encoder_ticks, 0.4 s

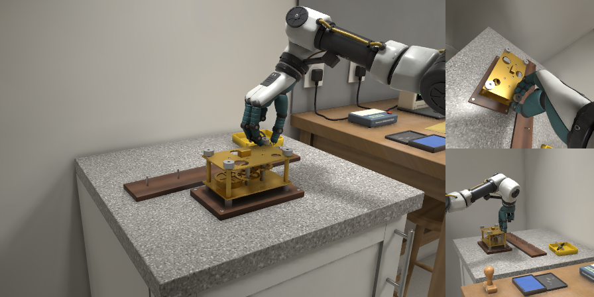R joints 32 41 72 68 -90 -59, 504 -447 975, -1 -1 -100, 62 79 -1, 22, tips 16 29 125, 24 65 125, 7 65 125, -10 41 65, -22 39 58. Torso joints 440. Base. Camera 200 306 1227, 45 -83 -32, -88 -48 0
2412,2515,2868,2821,1025,1378,22,16,29,125,24,65,125,7,65,125,-10,41,65,-22,39,58,440,0,0,2048

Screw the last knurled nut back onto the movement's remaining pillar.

2658,2426,2516,2679,824,921,11,15,35,124,24,60,125,7,60,125,-10,41,67,-21,39,60,440,0,0,2048
